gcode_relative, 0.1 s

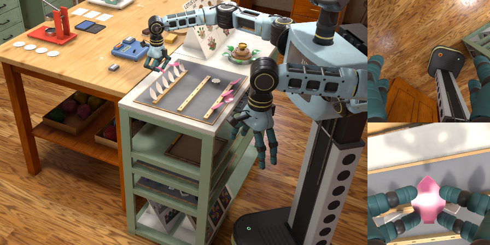R 501 -538 939, -2 2 -100, -77 -64 0, 22, tips 19 -20 109, 19 19 109, -19 18 108, -19 -18 108. L 430 348 1190, 0 0 -100, 24 -97 0, 112, tips 19 66 131, 19 -66 131, -19 -66 131, -19 66 131. Base. Camera 855 1163 1918, -22 -78 -59, -97 25 3

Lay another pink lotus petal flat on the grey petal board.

T1 G91 G1 X-10.8 Y1.5 Z5.9 A0.6 B2.1 C-7.0 S7.3
